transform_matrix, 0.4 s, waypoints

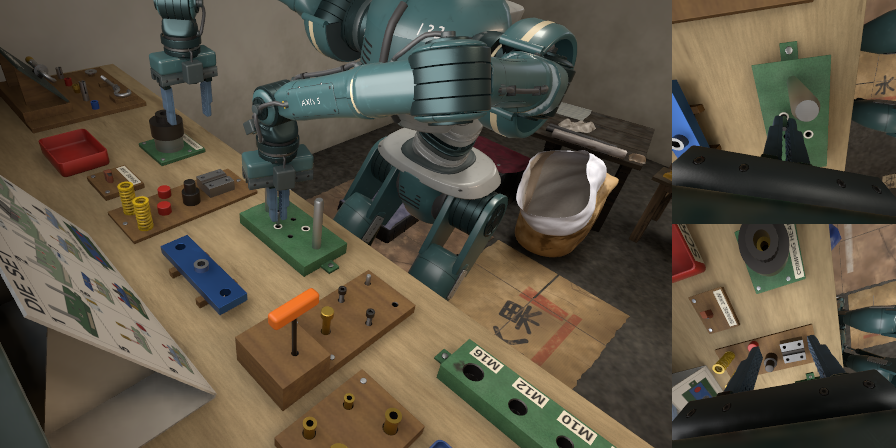R 388 -282 145, 0 -1 -100, -100 4 0, 64. L 375 -12 55, 0 0 -100, -94 33 0, 6. Base. Camera 796 547 573, -57 -55 -61, -74 67 7
right matrix: -0.040 -0.999 0.003 0.388 -0.999 0.040 -0.014 -0.282 0.014 -0.003 -1.000 0.145; gripper: 0.064
left matrix: -0.334 -0.943 -0.004 0.375 -0.943 0.334 -0.001 -0.012 0.002 0.004 -1.000 0.055; gripper: 0.006
base: 0.000 0.000 0.000

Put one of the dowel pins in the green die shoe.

left matrix: -0.334 -0.943 -0.005 0.375 -0.943 0.334 0.002 -0.012 0.000 0.005 -1.000 0.040; gripper: 0.000
